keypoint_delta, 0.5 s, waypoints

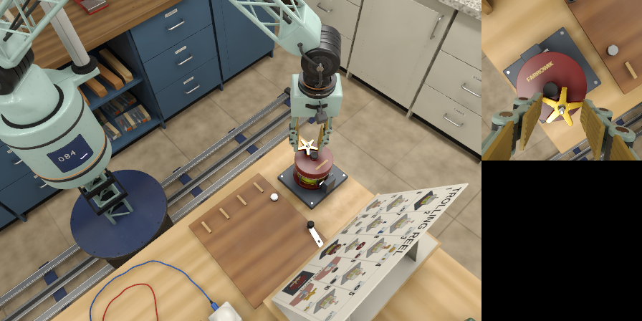R 137 891 638, 0 100 0, -100 0 5, 58. Camera 1056, -6 83 55, 100 7 0

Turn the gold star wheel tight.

R500500499469500468531500537
